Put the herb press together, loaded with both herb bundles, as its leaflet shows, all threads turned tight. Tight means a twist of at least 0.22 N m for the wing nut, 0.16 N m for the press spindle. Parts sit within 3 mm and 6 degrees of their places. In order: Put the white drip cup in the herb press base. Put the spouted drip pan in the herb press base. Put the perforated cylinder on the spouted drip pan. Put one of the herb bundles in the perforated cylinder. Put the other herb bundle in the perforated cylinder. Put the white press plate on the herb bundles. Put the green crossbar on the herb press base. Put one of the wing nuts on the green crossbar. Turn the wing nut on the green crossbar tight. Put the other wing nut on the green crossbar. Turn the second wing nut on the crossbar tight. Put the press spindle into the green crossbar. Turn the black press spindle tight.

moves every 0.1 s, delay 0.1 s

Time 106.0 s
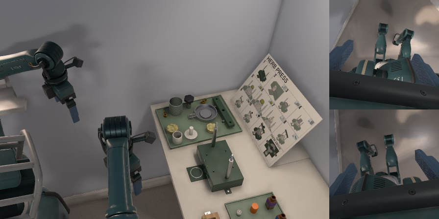C546 R470699374500600500563500422110e476665301 L420686430500600500563500422110e352663441

hold
R500498500 L500498500
R500493500e500493500 L500493500e500493500
R500487500e500486500 L500487500e500486500
R500481500e500481500 L500481500e500481500
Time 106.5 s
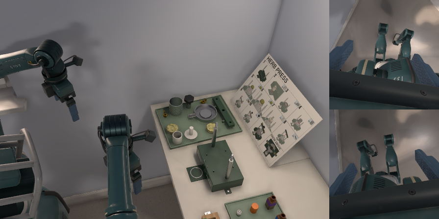C546 R470697374500600500563500422110e476664301 L420684430500600500563500422110e353662441

R500477500e500479501 L500477500e501479499
R500475500e499478501 L500475500e501478499
R500476500e499479501 L500476500e501479500
R500479500e500480500 L500479500e501480500
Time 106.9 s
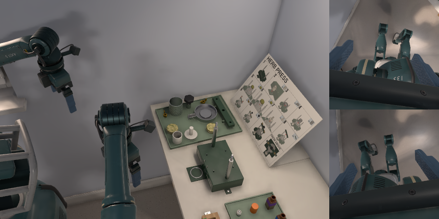C546 R470687374500600500563500422110e476655301 L419674430500600500563500422110e353653441

R500482500e501481500 L500482500e500480500
R500482500e500480500 L500481500e500480500
R500480500e500480500 L500480500e500480500
R500480500e500480500 L500480500e500480500
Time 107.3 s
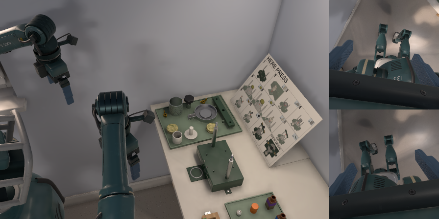C546 R470678374500600500563500422110e476646301 L420665430500600500563500422110e353644441

R500481500e500480500 L500481500e500480500
R500481500e500480500 L500481500e500480500
R500480500e500480500 L500480500e500480500
R500479500e500480500 L500480500e500480500
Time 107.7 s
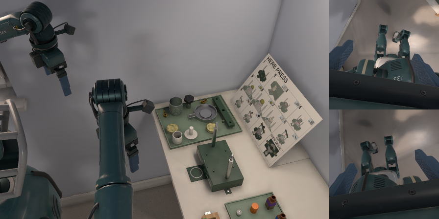C546 R470669374500600500563500422110e476637302 L420656430500600500563500422110e353635441

R500481500e500480500 L500482500e500480501
R500486500e501481499 L500486500e498481502
R500493500e502488498 L500492500e498488502
hold
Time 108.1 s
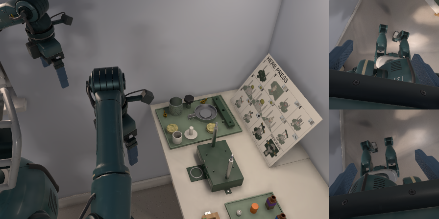C546 R470662374500600500563499422110e476629301 L420649430500600500563500422110e353626441

hold
hold
hold
hold
B506499493
